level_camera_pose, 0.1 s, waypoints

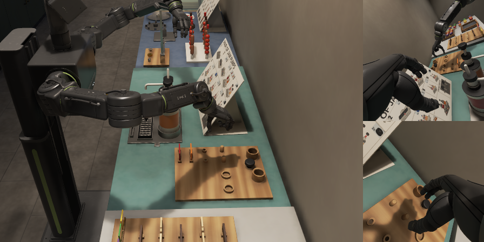R 132 801 1066, -1 100 0, 97 1 24, 55, tips 12 5 105, 20 73 105, 6 73 106, -8 34 55, -18 33 50. L -13 622 1514, 0 92 -39, -51 34 79, 54, tips 13 -6 105, 20 -73 105, 6 -73 105, -8 -34 55, -18 -33 50. Base. Camera 957, 0 58 81, 100 1 0
R533700516499600500597501524055t500500500i500500500m500500500r500500500l500500500 L497656628500592461449534579054t500500500i500500500m500500500r500500500l500500500 B500500500

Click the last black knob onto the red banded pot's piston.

R547709511500600499599500517055i500501500m499500500 L497656629500592461449534579055t500501500
